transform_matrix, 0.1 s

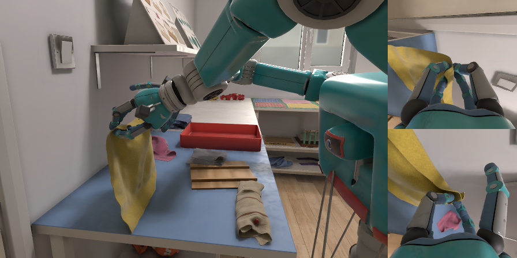R 625 -81 239, 88 -4 -48, 11 -95 30, 0, tips 0 -5 119, 75 0 122, 0 8 121, -76 0 122. L 636 124 235, 87 -4 -49, 38 68 62, 0, tips 0 7 121, 5 0 119, 0 -6 120, -8 0 122. Base. Camera 405 646 371, 12 -96 -24, -99 -13 0
right matrix: 0.468 0.114 0.876 0.625 0.314 -0.949 -0.044 -0.081 0.826 0.295 -0.480 0.239; gripper: 0.000; thumb: 0.000 -0.005 0.119; index: 0.075 0.000 0.122; middle: 0.000 0.008 0.121; ring: -0.076 0.000 0.122
left matrix: -0.312 0.381 0.871 0.636 0.728 0.684 -0.038 0.124 -0.610 0.622 -0.491 0.235; gripper: 0.000; thumb: 0.000 0.007 0.121; index: 0.005 0.000 0.119; middle: 0.000 -0.006 0.120; ring: -0.008 0.000 0.122
base: 0.000 0.000 0.000

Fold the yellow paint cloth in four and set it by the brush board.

right matrix: 0.457 0.109 0.883 0.632 0.309 -0.950 -0.042 -0.082 0.834 0.292 -0.468 0.250; thumb: 0.000 0.008 0.110; index: 0.076 0.000 0.121; middle: 0.000 -0.017 0.102
left matrix: -0.303 0.372 0.877 0.643 0.731 0.682 -0.037 0.123 -0.612 0.630 -0.478 0.245; thumb: 0.000 -0.009 0.109; index: -0.018 0.000 0.102; middle: 0.000 0.018 0.101; ring: 0.018 0.000 0.101
